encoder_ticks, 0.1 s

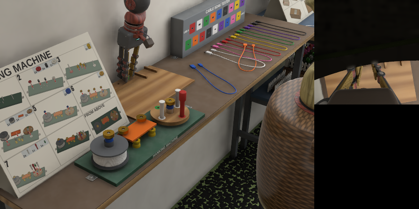R joints -1 32 24 84 -5 27 16, 714 2 48, 20 -4 -98, -18 -98 0, 29. Torso joints 258. Base. Camera -178 1136 761, 48 -71 -51, -83 -56 0
2036,2414,2326,3007,1992,2357,2227,29,258,0,0,2048

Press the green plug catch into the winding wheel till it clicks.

2036,2414,2326,3007,1992,2357,2227,0,258,0,0,2048
